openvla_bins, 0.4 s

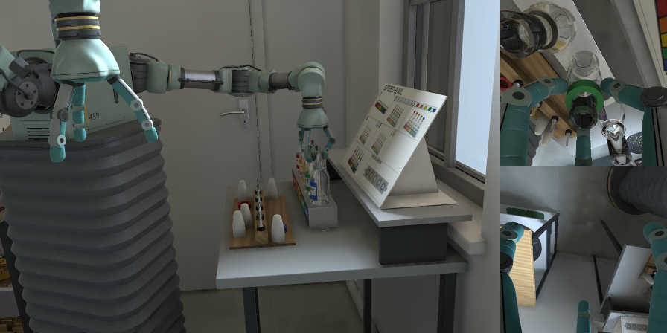R -237 -42 652, 7 96 27, 34 -28 90, 142, tips 0 -82 147, 71 41 147, -71 41 147. L 198 -35 1311, 7 96 26, 100 -6 -4, 45, tips 0 31 146, 25 -15 146, -27 -16 146. Base. Camera 516, -7 -96 -27

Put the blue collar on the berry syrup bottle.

128 128 128 128 128 128 255 128 128 128 128 128 128 128 128 128 128 126 128 128 128 128 100 128 130 128 130 127 128 127 127 128 128 128 128
